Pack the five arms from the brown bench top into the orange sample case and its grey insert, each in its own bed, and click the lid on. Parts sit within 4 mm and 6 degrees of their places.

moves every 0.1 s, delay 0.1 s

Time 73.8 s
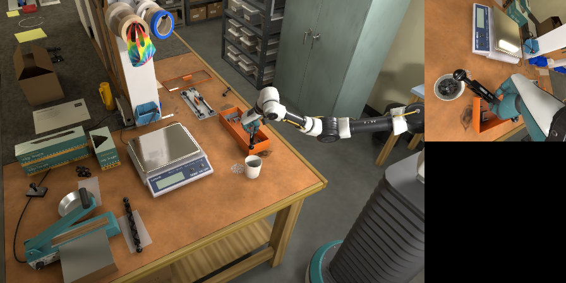C544 R545733511528595515405525517000t516537624i516557625m507545563r490543556l478541550e625717495

B495498501
hold
hold
hold
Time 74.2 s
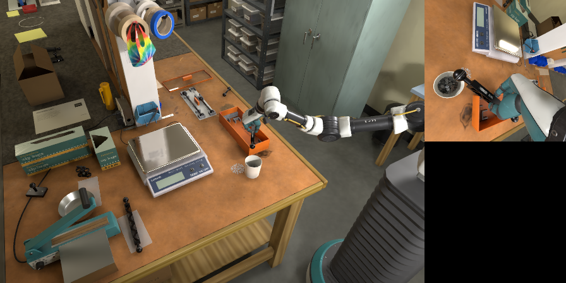C544 R546733512528595516405526517000t516537624i516557625m507545563r490543556l478541550e626717496

hold
hold
hold
hold
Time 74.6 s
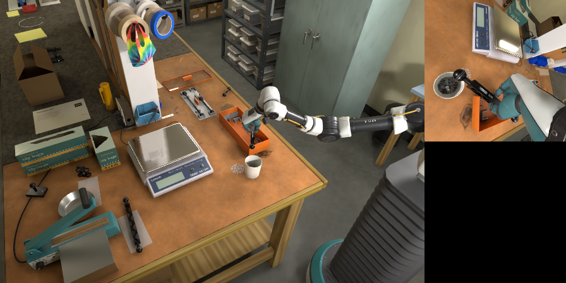C544 R546733512528595516405526517000t516537624i516557625m507545563r490543556l478541550e626717496

hold
hold
B499499501
B496496502
B492492504
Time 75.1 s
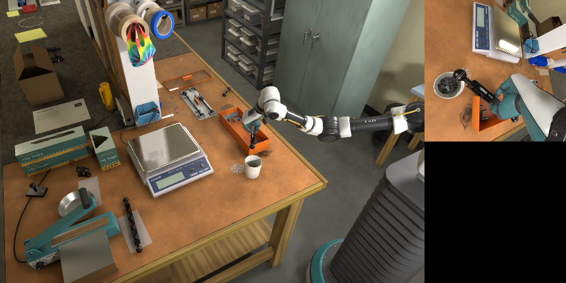C544 R546733512528595516405526517000t516537624i516557625m507545563r490543556l478541550e626717496

B488487506
B485483509
B482480511
B479477512
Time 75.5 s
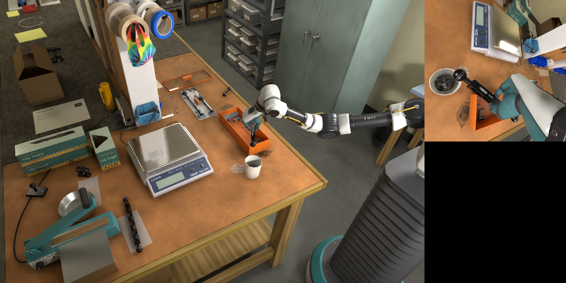C544 R547733517528595516404526514000t516537624i516557625m507545563r490543556l478541550e627717503

B476474513
B473471515
B472469516
B471468517
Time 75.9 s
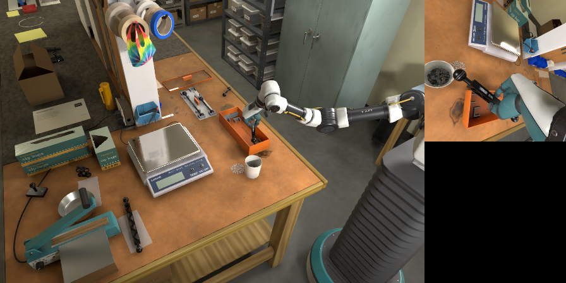C544 R548733526527595518404525510000t516537624i516557625m507545563r490543556l478541550e629717514

B470467517
B469466517
B470467517
B471468517
